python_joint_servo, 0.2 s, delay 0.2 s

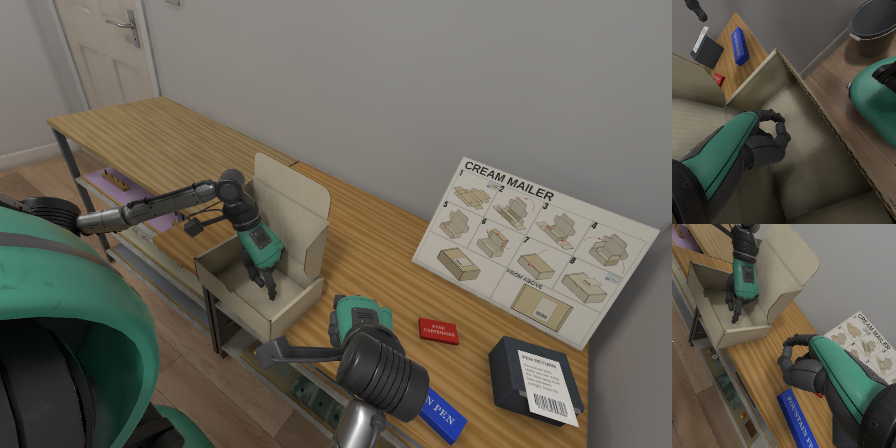R joints -19 29 24 141 59 -76 -22, 358 -253 904, 14 8 -99, 81 56 16, 0, tips 33 78 95, 28 110 121, 5 40 64, -10 38 59, -22 38 54. L joints 28 14 -36 101 39 -89 -47, 428 24 787, 8 23 -97, -6 97 22, 0, tips 33 -78 94, 29 -110 121, 5 -40 64, -10 -37 59, -22 -37 55. Torso joints 257. Base. Camera 96 -361 1354, 67 41 -62, 60 -79 14
right.servo_j([-0.328, 0.504, 0.424, 2.465, 1.022, -1.329, -0.387])
right.gripper.move(0.000)
right.move_thumb(0.033, 0.078, 0.095)
right.move_index(0.028, 0.110, 0.121)
right.move_middle(0.005, 0.040, 0.064)
right.move_ring(-0.010, 0.038, 0.059)
right.move_little(-0.022, 0.038, 0.054)
left.servo_j([0.484, 0.240, -0.622, 1.756, 0.679, -1.557, -0.823])
left.gripper.move(0.000)
left.move_thumb(0.033, -0.078, 0.094)
left.move_index(0.029, -0.110, 0.121)
left.move_middle(0.005, -0.040, 0.064)
left.move_ring(-0.010, -0.037, 0.059)
left.move_little(-0.022, -0.037, 0.055)
torso.move(0.257)
base.move(0.000, 0.000, 0.000)

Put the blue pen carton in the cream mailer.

right.servo_j([-0.290, 0.558, 0.487, 2.411, 1.051, -1.402, -0.340])
right.move_little(-0.021, 0.038, 0.055)
left.servo_j([0.494, 0.236, -0.662, 1.725, 0.618, -1.566, -0.802])
left.move_thumb(0.033, -0.078, 0.095)
left.move_index(0.027, -0.104, 0.124)
left.move_middle(0.006, -0.040, 0.065)
left.move_little(-0.022, -0.038, 0.055)
